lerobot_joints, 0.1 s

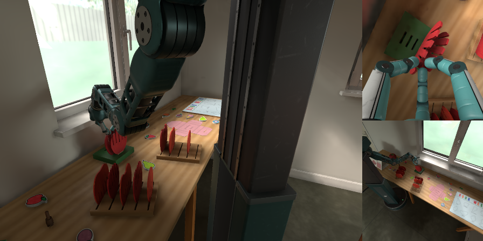R joints 62 35 69 6 -61 140, 326 -539 928, -19 -31 -93, -86 51 1, 12, tips 0 -17 152, 11 7 151, -11 6 151. Torso joints 735. Base. Camera 122 406 1353, -15 -91 -38, -99 16 1
{"j1.pos": 61.9, "j2.pos": 35.4, "j3.pos": 69.1, "j4.pos": 5.9, "j5.pos": -60.6, "j6.pos": 140.3, "grip.pos": 8, "thumb_x.pos": 0.0, "thumb_y.pos": -16.5, "thumb_z.pos": 152.0, "index_x.pos": 11.3, "index_y.pos": 6.5, "index_z.pos": 150.8, "middle_x.pos": -11.0, "middle_y.pos": 6.4, "middle_z.pos": 151.0, "t1.pos": 735.5, "forward.pos": 0.0, "left.pos": 0.0, "turn_left.pos": 0.0}

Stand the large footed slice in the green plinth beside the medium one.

{"j1.pos": 61.9, "j2.pos": 36.2, "j3.pos": 72.9, "j4.pos": 5.6, "j5.pos": -65.3, "j6.pos": 140.8, "grip.pos": 17, "thumb_x.pos": 0.0, "thumb_y.pos": -21.4, "thumb_z.pos": 152.0, "index_x.pos": 18.3, "index_y.pos": 10.5, "index_z.pos": 151.8, "middle_x.pos": -17.6, "middle_y.pos": 10.6, "middle_z.pos": 152.0, "t1.pos": 735.5, "forward.pos": 0.0, "left.pos": 0.0, "turn_left.pos": 0.0}
